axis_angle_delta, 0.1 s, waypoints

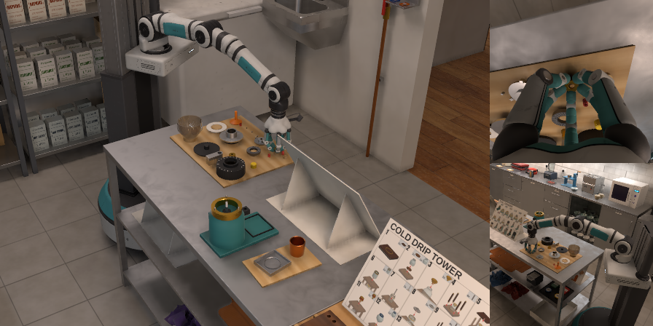R 762 -222 805, 0 0 -100, -11 -99 0, 19, tips 0 -17 146, 16 -6 146, 11 14 146, -11 14 146, -16 -5 145. Base. Camera 1581 -2269 2146, -36 76 -54, 90 43 1

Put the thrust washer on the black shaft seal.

position: 0.0 0.0 0.0; rotation: -0.58 0.47 0.67 0.3; gripper: 0.4; thumb: 0.0 0.7 -0.4; index: -1.0 0.4 -0.6; middle: -0.7 -0.8 -0.5; ring: 0.7 -0.8 -0.6; little: 1.0 0.3 -0.5
base: 0.0 0.0 0.0
